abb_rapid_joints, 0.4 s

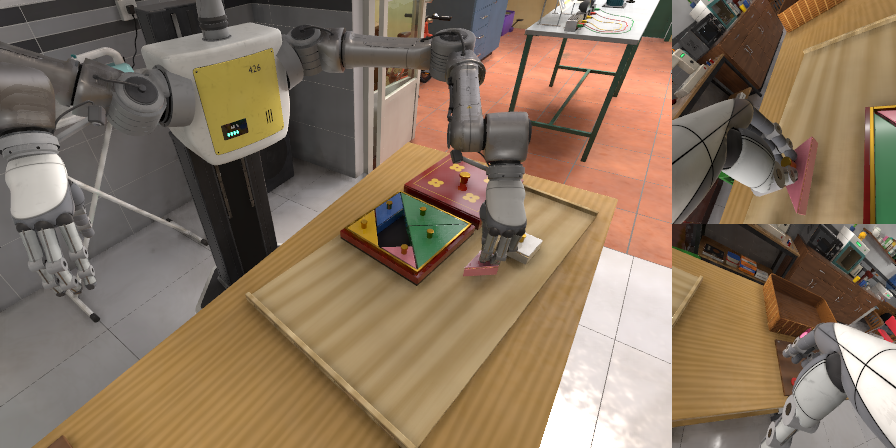R joints 46 131 -44 127 -86 51 -130, 414 -456 242, 0 0 -100, 93 -37 0, 104, tips 9 -10 133, 25 112 135, 6 113 135, -11 113 131. L joints 80 51 -79 89 85 -44 9, 758 127 76, 0 0 -100, -67 74 0, 5, tips 16 -38 134, 26 -60 136, 7 -58 135, -11 -44 64. Torso joints 603. Camera 976 -447 609, -59 50 -63, 67 74 -5
T_ROB_R: MoveAbsJ [45.5,131.2,-44.2,126.6,-85.8,50.8,-129.9], vmax, fine, tool0;
T_ROB_R: g_MoveTo 103.7;
T_ROB_R: Set_thumb [8.8,-10.0,133.1];
T_ROB_R: Set_index [24.9,112.3,134.9];
T_ROB_R: Set_middle [6.5,112.7,135.3];
T_ROB_R: Set_ring [-11.4,113.1,131.3];
T_ROB_L: MoveAbsJ [79.6,50.6,-79.5,89.2,85.3,-43.8,9.2], vmax, fine, tool0;
T_ROB_L: g_MoveTo 5.2;
T_ROB_L: Set_thumb [16.4,-37.7,134.3];
T_ROB_L: Set_index [25.8,-59.8,135.7];
T_ROB_L: Set_middle [7.1,-58.4,135.3];
T_ROB_L: Set_ring [-10.9,-44.0,64.5];
Set_torso [602.8];

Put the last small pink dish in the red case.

T_ROB_R: MoveAbsJ [45.3,131.3,-44.0,126.5,-85.6,50.8,-130.1], vmax, fine, tool0;
T_ROB_R: Set_index [24.9,112.2,134.9];
T_ROB_R: Set_middle [6.5,112.7,135.4];
T_ROB_L: MoveAbsJ [80.8,59.8,-79.4,108.3,78.3,-45.7,22.9], vmax, fine, tool0;
T_ROB_L: g_MoveTo 0.0;
T_ROB_L: Set_thumb [17.1,-44.0,132.0];
T_ROB_L: Set_index [24.7,-55.4,134.2];
T_ROB_L: Set_middle [6.9,-55.9,134.2];
T_ROB_L: Set_ring [-10.9,-45.6,61.3];
Set_torso [601.6];
